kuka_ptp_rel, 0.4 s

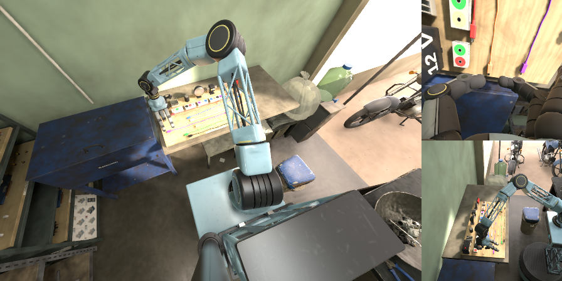R joints 11 58 53 92 129 -57 47, 729 284 89, -2 3 -100, -98 -18 2, 22, tips 0 -24 158, 30 125 157, 0 22 160, -30 125 157. Torso joints 552. Camera 4 181 848, 49 -17 -86, -33 -94 0

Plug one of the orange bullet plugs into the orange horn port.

PTP_REL {A1 -6.25, A2 1.84, A3 -3.72, A4 -1.89, A5 -6.92, A6 -4.21, A7 -6.11}
GRIP(23.7)
